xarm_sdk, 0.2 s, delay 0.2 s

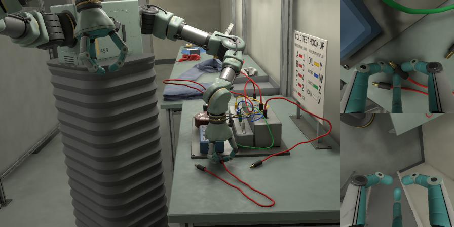R 475 -292 413, 25 -4 -97, 95 -17 26, 22, tips 0 -19 133, 16 10 133, -16 10 132. L 455 144 14, 0 0 -100, 78 62 0, 13, tips 0 18 133, 11 -10 131, -9 -7 130. Base. Camera 1193 -758 561, -70 65 -29, 70 71 -8
right.set_servo_cartesian([474.6, -291.9, 413.2, 165.1, -0.1, 80.0])
right.set_gripper_position(132)
right.move_thumb(0.0, -19.4, 132.5)
right.move_index(16.0, 9.6, 132.6)
right.move_middle(-16.4, 9.6, 132.3)
left.set_servo_cartesian([454.7, 144.0, 14.4, 180.0, -0.3, 128.3])
left.set_gripper_position(80)
left.move_thumb(0.0, 17.9, 132.8)
left.move_index(10.7, -9.7, 131.5)
left.move_middle(-9.5, -6.8, 130.2)
base.move(0.0, 0.0, 0.0)

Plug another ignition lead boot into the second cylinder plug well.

right.set_servo_cartesian([474.7, -291.8, 413.2, 165.1, -0.1, 80.0])
right.set_gripper_position(133)
right.move_index(16.3, 9.3, 132.3)
right.move_middle(-16.1, 9.7, 133.0)
left.set_servo_cartesian([460.8, 158.1, 12.8, 180.1, -0.3, 114.2])
left.set_gripper_position(1)
left.move_thumb(0.0, 8.4, 127.1)
left.move_index(-0.1, 0.2, 122.6)
left.move_middle(-1.6, -0.8, 123.9)
